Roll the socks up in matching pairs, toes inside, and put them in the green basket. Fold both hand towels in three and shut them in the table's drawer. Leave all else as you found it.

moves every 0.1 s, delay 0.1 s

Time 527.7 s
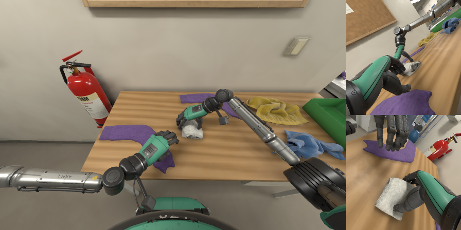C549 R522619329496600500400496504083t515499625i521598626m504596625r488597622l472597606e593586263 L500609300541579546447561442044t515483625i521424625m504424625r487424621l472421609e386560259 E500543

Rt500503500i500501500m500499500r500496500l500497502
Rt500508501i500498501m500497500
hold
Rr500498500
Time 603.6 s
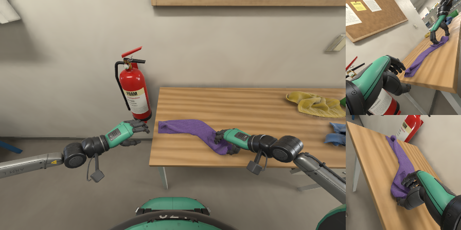C549 R557621304494599508441490580044t515521624i521579626m504581625r487580622l473582609e616574209 L469609312547579540439562450044t515482624i521423625m504424625r488423621l473422609e374542238 E500543

R499502501t500493501
R499502502501500501500t500498500i500499500m500499500r500496500l500496500
Rt500505500i500498500m500499500r500494500l500494500
R499502501t501511499i500496500m500499500
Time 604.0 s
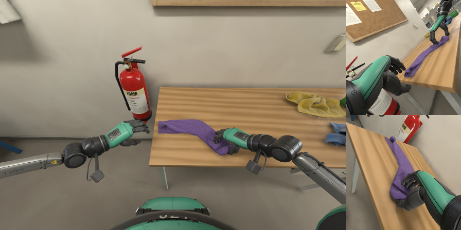C549 R556621305493599509441488580047t515516624i521578626m504578625r487577622l473579609e616575209 L469609312547579540439562450044t515482624i521423625m504424625r488423621l473422609e374542238 E500543

R499502502501500501500t501517497i500493499m500497499
R499501502i500493499m500496499r500497500l500498500
R498500501502500501500t501512497i500492498m500494499r500496500l500496500
R498500501t500505499i500495499m500496500r500496500l500496500
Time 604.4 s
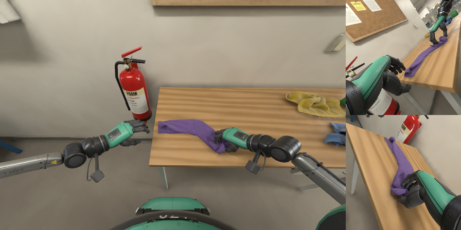C549 R556621305492599510441487580025t516533622i521571625m504574624r487572622l473574609e616575209 L469609312547579540439562450044t515482624i521423625m504424625r488423621l473422609e374542238 E500543

R499501501501500501500t499490503i500500501m500499501r500499500l500499500
R499501502502500501500t499490503i500500501m500497501r500498500l500498500
R499501502502500501500t499494502i500503501m500501501r500497500l500497500
R499501501501500501500t500502500i500499500m500499500
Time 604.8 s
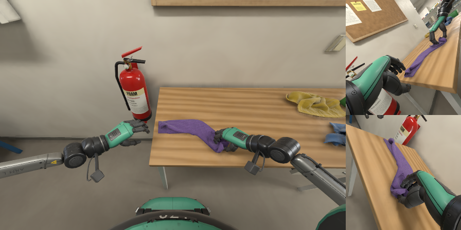C549 R555621306491599513441484579024t516530623i521568625m504570625r487569622l472571609e615576208 L469609312547579540439562450044t515482624i521423625m504424625r488423621l473422609e374542238 E500543

R499502501502500502500t499499501i500497500m500496500r500498500l500498500
R499502502502500502500t499500501r500497500l500497500
R500502501502500502500i500496500m500496500
R500502502503500502500t500502500i500496500m500495500r500496500l500496500
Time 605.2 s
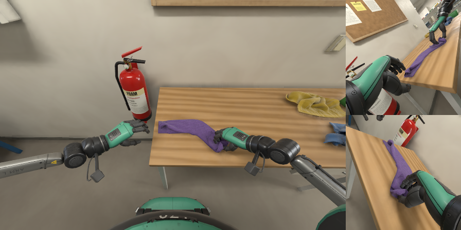C549 R554621307488598516442481579021t515530624i521566625m504566625r487565622l472567609e615576208 L469609312547579540439562450044t515482624i521423625m504424625r488423621l473422609e374542238 E500543

R500502502503500502500t500502500m500495500
R499502502504500503500t500502500i500496500m500495500r500496500l500496500
R499502501505500504500t500502501i500496500
R500502501505500504500i500496500m500496500r500496500l500496500
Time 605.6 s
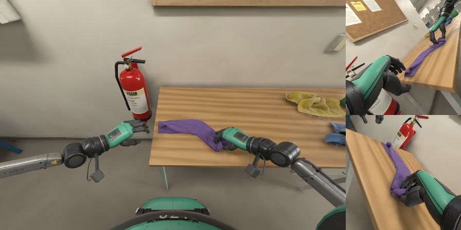C549 R554621308485597521442474578013t515534624i521561625m504561625r487561622l472563609e614576206 L469609312547579540439562450044t515482624i521423625m504424625r488423621l473422609e374542238 E500543

R500502501506500504500t500502501i500497500
R500502500505500504500t500503500i500496500m500495500r500494500l500494500
R500502500503500502500t500503500i500496500m500495500r500494500l500494500
Rt500503500i500495500m500495500r500494499l501494500
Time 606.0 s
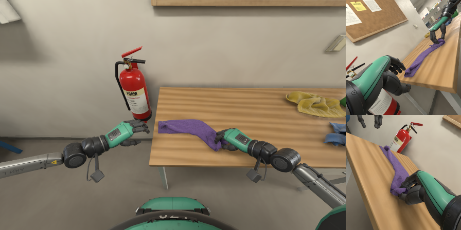C549 R554621308479594528444465575004t515538624i521557625m504556626r487556622l472557610e614575202 L469609312547579540439562450044t515482624i521423625m504424625r488423621l473422609e374542238 E500543

Rt500503501i500494500m500494500r500494499l501494500
Rt500504500i500494499m500494499r500494500l500494500
Rt500506500i500492499m500493499
R501502500t500506498i500495498m500496498
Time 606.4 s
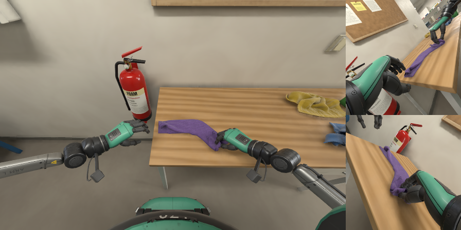C549 R553621308479594529444465575000t515538625i521554626m504553627r487548622l472550610e614574202 L469609312547579540439562450044t515482624i521423625m504424625r488423621l473422609e374542238 E500543

Rt501513496i499492497m501495497
Rt501520493i498488496m501493496
Rt502522492i498486495m501492496
R500502500
hold
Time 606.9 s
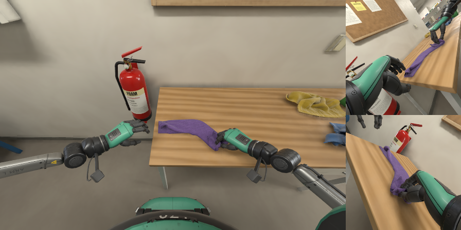C549 R553621308479594529444465575000t515540625i521554627m504553627r487547622l472548610e614574202 L469609312547579540439562450044t515482624i521423625m504424625r488423621l473422609e374542238 E500543

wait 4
R499498501497500499500
R499493502494500497500
R498488504492500494500
R496486506491500493500
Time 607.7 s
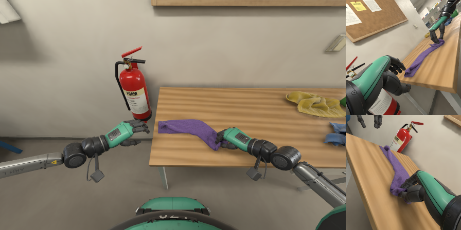C549 R553620308481595525443469576000t515540625i521554627m504553627r487547622l472548610e614575204 L469609312547579540439562450044t515482624i521423625m504424625r488423621l473422609e374542238 E500543

R496486506490500493500
R496487507490500493500
R495489508490500492500
R494490508490500492500
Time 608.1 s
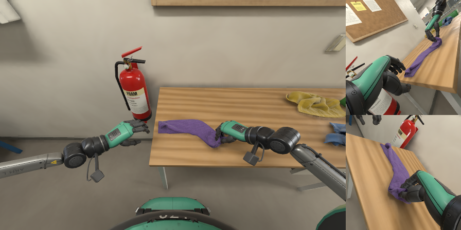C549 R552614310491599511441486580000t515540625i521554627m504553627r487547622l472548610e617576216 L469609312547579540439562450044t515482624i521423625m504424625r488423621l473422609e374542238 E500543

R494491509490501493500
R494493509489501493500
R493495510490500493500
R492497510490500493500
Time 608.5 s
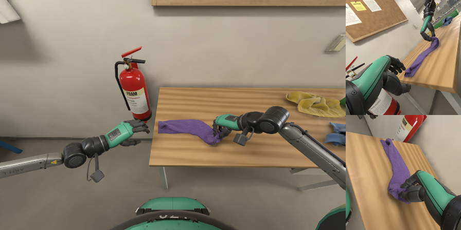C549 R550611313503600495441506581000t515540625i521554627m504552627r487547622l472548610e616577233 L469609312547579540439562450044t515482624i521423625m504424625r488423621l473422609e374542238 E500543

R492499510490500492500
R492501510490500492500
R492502511490500493500
R492502511490500493500
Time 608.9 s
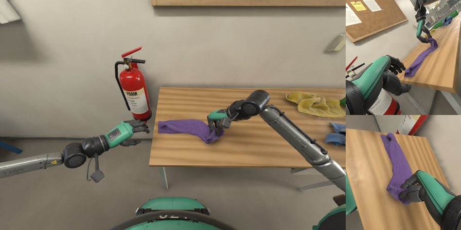C549 R547610317515597480443525578000t515540625i521554627m504552627r487547622l472548610e609581248 L469609312547579540439562450044t515482624i521423625m504424625r488423621l473422609e374542238 E500543

R493503510490500493500
R493504509490500492500
R494506508490500492500
R494507508490500493500
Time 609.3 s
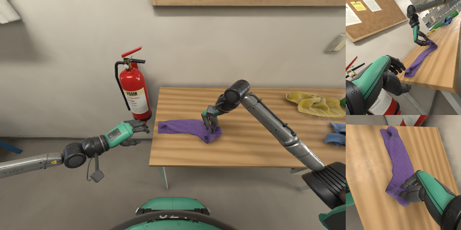C549 R544612321525590465447543573000t515540625i521554627m504552627r487547622l472548610e600582261 L469609312547579540439562450044t515482624i521423625m504424625r488423621l473422609e374542238 E500543

R494509507491500494500
R495510506492500494500e488494517
R497508504494500495500e494492514
R499506503496500496500e497493509
